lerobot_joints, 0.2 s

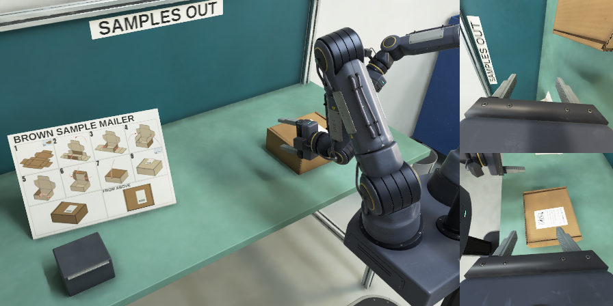R joints 30 35 36 94 6 55 -91, 496 -118 209, 2 71 -71, 100 -4 0, 80. L joints -17 39 -7 143 26 -79 -109, 474 187 183, 95 18 -25, -26 1 -97, 80. Torso joints 570. Base. Camera -386 938 923, 68 -44 -59, -53 -85 2
{"right_j1.pos": 30.1, "right_j2.pos": 35.1, "right_j3.pos": 36.3, "right_j4.pos": 93.6, "right_j5.pos": 6.1, "right_j6.pos": 55.2, "right_j7.pos": -91.0, "right_grip.pos": 73, "left_j1.pos": -17.4, "left_j2.pos": 38.7, "left_j3.pos": -6.5, "left_j4.pos": 142.7, "left_j5.pos": 26.4, "left_j6.pos": -79.1, "left_j7.pos": -109.0, "left_grip.pos": 73, "t1.pos": 569.9, "forward.pos": 0.0, "left.pos": 0.0, "turn_left.pos": 0.0}

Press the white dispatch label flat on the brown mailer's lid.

{"done": true}
